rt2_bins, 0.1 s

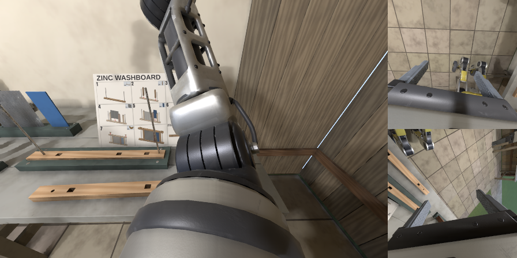R 411 -212 433, 12 57 -81, 7 81 58, 110. L 348 325 293, 0 0 -100, 0 -100 0, 110. Base. Head -80 34. Camera 56 -87 372, 15 -81 -56, -98 -18 0

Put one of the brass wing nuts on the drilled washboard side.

0 122 112 133 142 120 120 0 128 128 128 128 128 128 0 128 128 128 128 128
